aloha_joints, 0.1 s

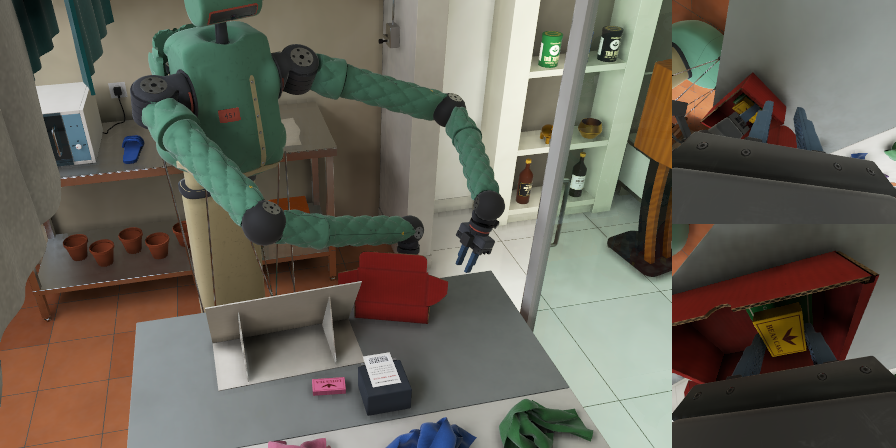R joints 72 -5 -109 79 60 -83 135, 671 271 833, 24 -21 -95, 66 75 0, 54. L joints 56 59 -69 92 89 -77 -65, 767 415 944, -8 -28 -96, 100 -5 -6, 30. Torso joints 845. Base. Camera 1891 -748 2138, -71 44 -55, 54 84 -2
[0.976, 1.037, -1.204, 1.611, 1.556, -1.347, -1.126, 0.28, 1.251, -0.093, -1.902, 1.376, 1.040, -1.451, 2.353, 0.49, 0.845, 0.000, 0.000, 0.000]

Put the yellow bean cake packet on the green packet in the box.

[0.976, 1.037, -1.204, 1.611, 1.556, -1.347, -1.125, 0.28, 1.240, -0.097, -1.909, 1.364, 1.031, -1.438, 2.352, 0.47, 0.845, 0.000, 0.000, 0.000]
